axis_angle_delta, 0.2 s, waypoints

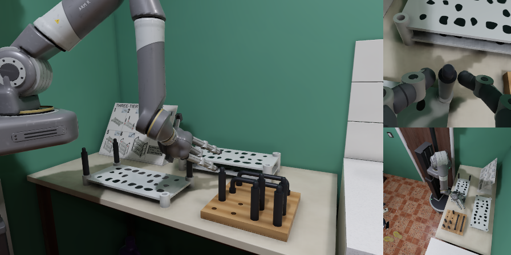R 514 -135 119, 74 30 -61, 39 -92 1, 29, tips 0 -28 175, 30 107 171, 0 25 177, -30 102 173. Camera -94 -797 410, 67 71 -20, 72 -69 -2

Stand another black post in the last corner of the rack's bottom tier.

position: -0.3 0.0 0.2; rotation: 0.86 -0.31 -0.40 0.5; gripper: 3.5; thumb: 0.0 -0.2 0.1; index: 0.0 1.3 -1.0; middle: 0.0 0.3 0.1; ring: 0.0 1.8 -1.2
